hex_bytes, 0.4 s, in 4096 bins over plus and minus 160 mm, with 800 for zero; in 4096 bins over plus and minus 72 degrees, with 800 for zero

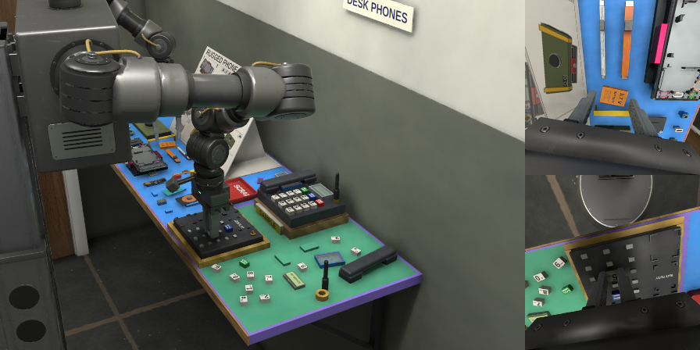R -124 836 1358, 0 100 0, -48 0 88, 19. L -299 843 1929, 0 100 0, -96 0 -27, 58. Base. Camera 881, 0 45 89, 100 0 0

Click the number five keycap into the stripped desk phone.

800800800800800800B0B7D082E87380080080078E800800800
